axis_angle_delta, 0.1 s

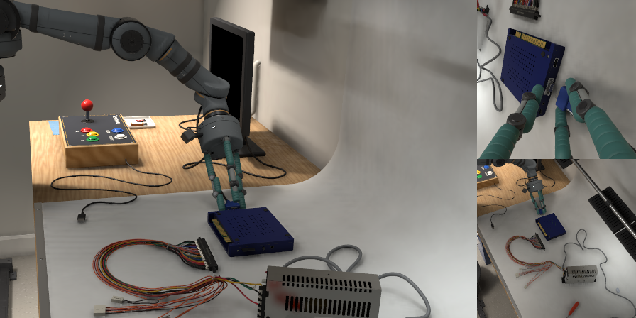R 678 52 29, 20 -71 -68, -92 9 -37, 39. Base. Camera 653 -1263 563, 2 95 -31, 100 -1 4

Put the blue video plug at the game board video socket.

position: 0.2 -0.6 0.0; rotation: 0.86 0.50 0.14 0.2; gripper: 3.5
